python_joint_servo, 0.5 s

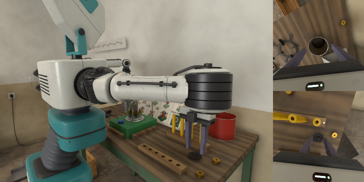R joints 104 78 -110 116 -90 83 37, 381 -379 43, 0 0 -100, 0 -100 0, 51. L joints 104 43 -103 68 101 -90 -81, 568 335 126, 0 0 -100, 97 -26 0, 118. Torso joints 320. Base. Camera -178 -694 398, 62 76 -18, 77 -64 -3
right.servo_j([1.811, 1.368, -1.915, 2.018, -1.577, 1.453, 0.643])
right.gripper.move(0.051)
left.servo_j([1.815, 0.746, -1.802, 1.180, 1.756, -1.578, -1.421])
left.gripper.move(0.118)
torso.move(0.320)
base.move(0.000, 0.000, 0.000)

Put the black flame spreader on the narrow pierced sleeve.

right.servo_j([1.767, 1.363, -1.930, 2.011, -1.608, 1.402, 0.646])
right.gripper.move(0.000)
